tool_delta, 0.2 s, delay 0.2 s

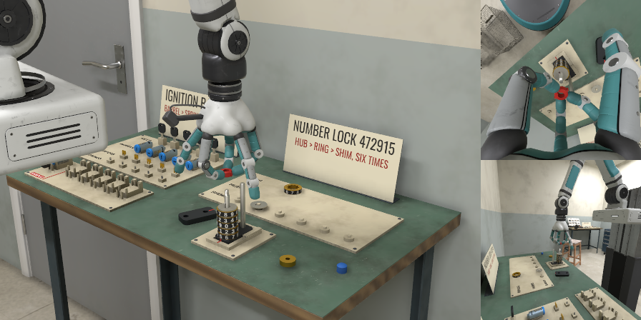R -32 459 1136, 0 100 0, 66 0 75, 18, tips 0 -17 133, 94 -30 143, 10 14 132, -10 13 132, -93 -30 143. Base. Camera 593, -1 35 94, 100 1 0

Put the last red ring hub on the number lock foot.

R500501525500500502486t500503498i501500500m498497498r502498498l500500500 B500500500
